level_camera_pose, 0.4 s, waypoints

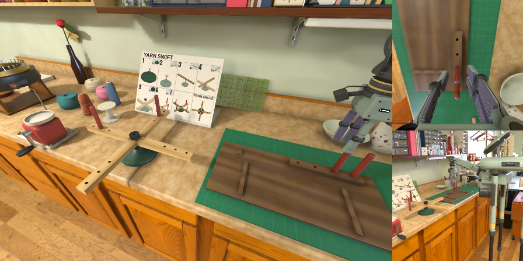R 415 298 342, -1 100 0, 37 0 93, 40. Base. Camera 446, 0 61 80, 100 0 0
R604575336499600500537500593040 B500500500

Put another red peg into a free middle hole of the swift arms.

R608575334500600500537500593040
